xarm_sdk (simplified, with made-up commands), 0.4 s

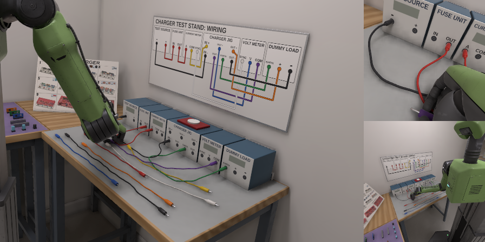R 444 -379 -2, 21 16 -96, 51 -86 -3, 1, tips 17 34 107, 19 57 108, 7 43 74, -10 40 66. Base. Camera -843 -336 536, 92 -25 -31, -22 -97 11
arm.set_servo_cartesian([444.1, -379.3, -2.2, -178.0, -15.4, 29.9])
arm.set_gripper_position(12)
arm.move_thumb(17.3, 34.0, 106.7)
arm.move_index(18.8, 57.1, 108.4)
arm.move_middle(6.6, 43.5, 73.6)
arm.move_ring(-9.8, 40.2, 66.1)
base.move(0.0, 0.0, 0.0)

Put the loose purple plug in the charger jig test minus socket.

arm.set_servo_cartesian([445.7, -382.0, -1.6, -178.3, -15.8, 29.7])
arm.set_gripper_position(4)
arm.move_thumb(18.6, 40.8, 103.1)
arm.move_index(20.6, 49.1, 104.0)
arm.move_middle(6.6, 43.5, 70.6)
arm.move_ring(-9.8, 40.2, 63.1)
base.move(-0.1, 0.0, 0.0)
